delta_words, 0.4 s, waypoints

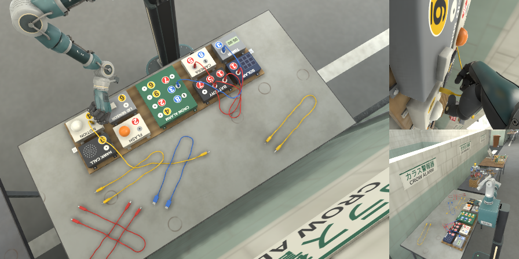R -439 1118 318, -67 43 -60, 66 -1 -75, 16, tips 17 25 106, 17 68 108, 6 44 74, -10 41 65, -21 39 58. Base. Camera 1187, 0 97 24, 100 0 0

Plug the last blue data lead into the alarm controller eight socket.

R right 4 up 45 away 2 tipaway 17 ccw 7 tipright 17 open 1t500500500i500500500m500500499r500499501l500500501 B500500500
